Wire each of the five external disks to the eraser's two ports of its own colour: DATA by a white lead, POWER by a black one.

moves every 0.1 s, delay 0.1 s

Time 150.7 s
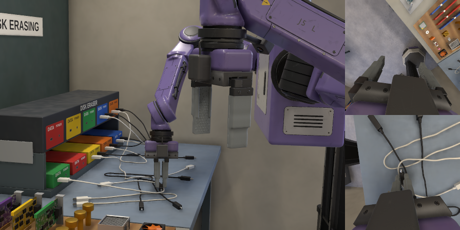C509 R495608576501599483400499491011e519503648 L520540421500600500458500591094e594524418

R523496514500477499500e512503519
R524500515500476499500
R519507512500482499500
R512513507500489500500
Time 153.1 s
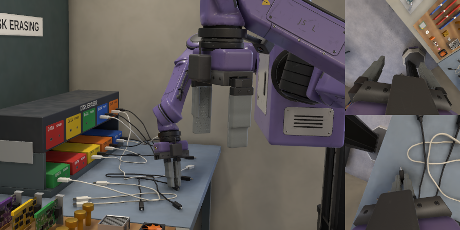C509 R505610582512596476410500457011e526509658 L520540421500600500458500591094e594524418

hold
hold
hold
hold
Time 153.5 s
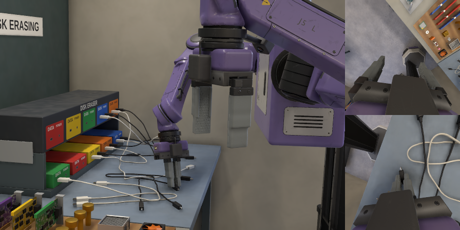C509 R505610582512596476410500457011e526509658 L520540421500600500458500591094e594524418

R500493500
R500484500
R500468500e511487509
R501456500
R500445501
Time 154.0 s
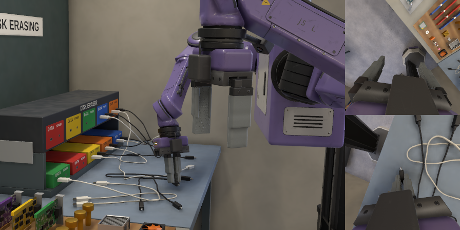C509 R505605582512596476410500457011e528506659 L520540421500600500458500591094e594524418

R498444502500503499500
R488456506500514499500
R476474511500528499500e515489508
R465493516500539499500e510495506
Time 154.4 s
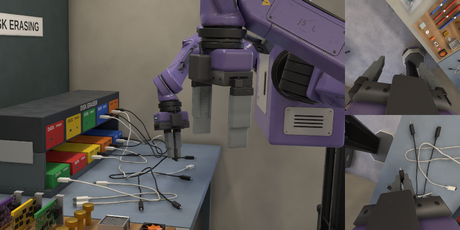C509 R504586583510596475407500462011e535498663 L520540421500600500458500591094e594524418

R460505519500545500500e505496502
R458511519500547500500e500496498
R458513519501548501500e496494494
R458513519501548501500
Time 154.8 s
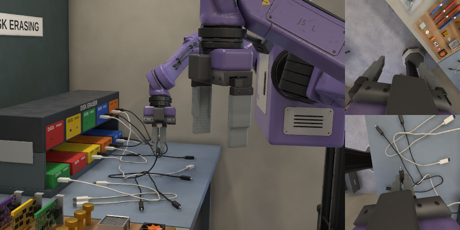C509 R491586589497596473401501513011e538496664 L520539421500600500458500591094e594524418

R458512520501548501500
R458512520500548500500e486489482
R458512520500548500500e483490478
R458513519500548500500e480491473
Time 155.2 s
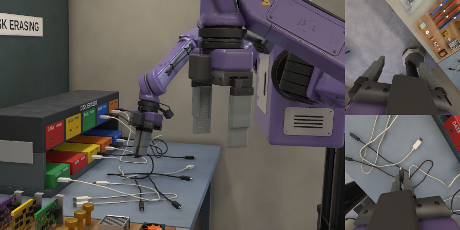C509 R476590596483596480426501567011e534493660 L520540421500600500458500591094e594524418

R458513519501547501500e478492469
R459512519501547501500e477495466
R459512519501546501500
R460513516500539500500
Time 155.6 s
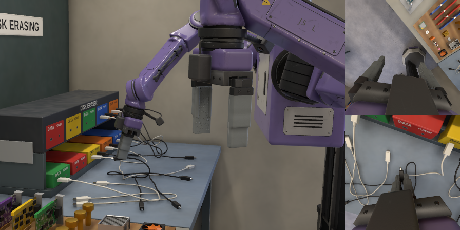C509 R461595604475596493475500597011e526490650 L520540421500600500458500591094e594524418

R461514514500531500500
R467513510500519500500
R473512507500509501500
R484508504500503501500
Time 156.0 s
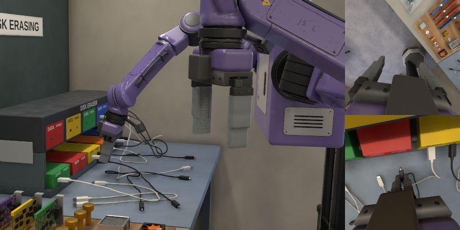C509 R447600609474597504517500599011e518494639 L520540421500600500458500591094e594524418

R492504502
hold
R499500500
hold
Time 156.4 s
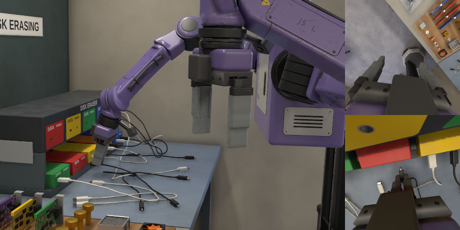C509 R443602610474596505519500598011e516497638 L520540421500600500458500591094e594524418

hold
hold
hold
R498499500
R496499500500499500500
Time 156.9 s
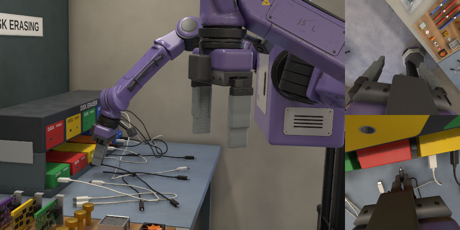C509 R443602610474596505519500598011e516497638 L520540421500600500458500591094e594524418

R494499500
R493499501
R493500501e498506501
R493500502e498506501
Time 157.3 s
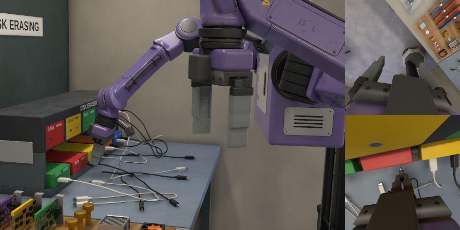C509 R441602610474596505518500598011e515498638 L520540421500600500458500591094e594524418

R493500502e498506500
R493500502e498505499
R493499501e498504498
R491500502e498504498
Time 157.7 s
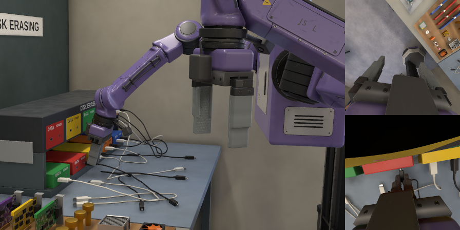C509 R439602611474597505518500598011e515500638 L520540421500600500458500591094e594524418

R490500502e497506498
R488500502
R487500502
R485500503
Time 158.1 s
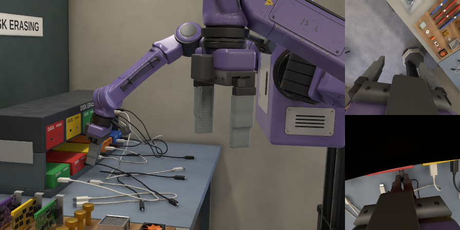C509 R438602611476597505518500598011e514502637 L521539421500600500458500591094e594524418

R483500504
R483500504
R482500504
R480500505
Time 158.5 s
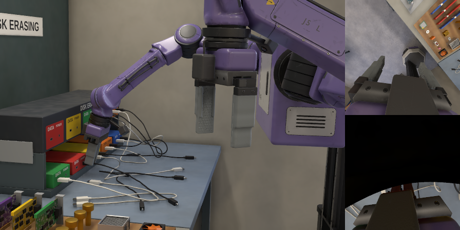C509 R437602611476597504518500598011e514503637 L521539420500600500458500591094e594524418

R477500505
R475500505
R495505501500500500500
hold
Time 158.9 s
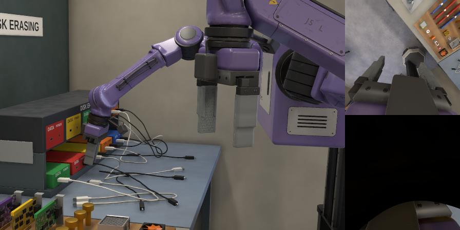C509 R436602611478597504518500598012e513505636 L522539420499600500458500591094e594524418

hold
hold
hold
hold
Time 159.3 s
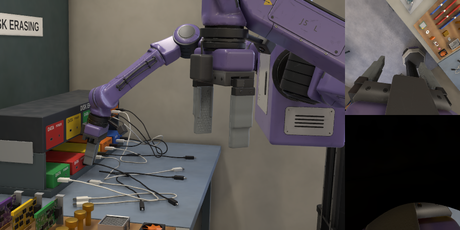C509 R436602611477597504518500598011e513503636 L520539420500600500458500591094e594524418

R498504500500500500512
hold
R499504500
hold
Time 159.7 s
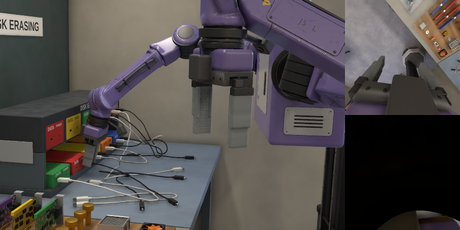C509 R436603611477597505518500598023e513504636 L520540421500600500458500591094e594524418

L501499500
hold
hold
hold
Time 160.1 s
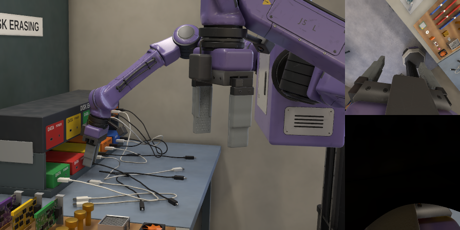C509 R436603611477597505518500598023e513504636 L520539421500600500458500591094e594524418

hold
L501500500
hold
hold
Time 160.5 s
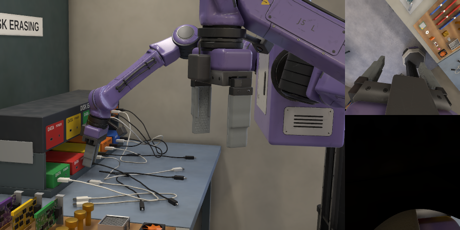C509 R436603611477597504518500598023e513504636 L520539421500600500458500591094e594524418

hold
R502493499
R504484497
R511476485500501500500
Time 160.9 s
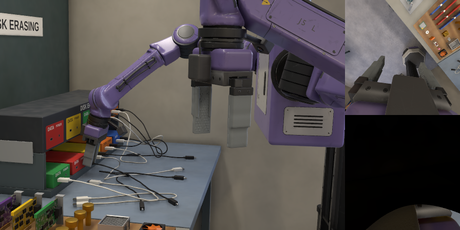C509 R436602611477597504518500598023e513503636 L520540421500600500458500591094e594524418

R517474471500503501500e506474493
R522483455500504502500e502475481
R522494448500505503505e498480471
R517505455500504502500e495490470
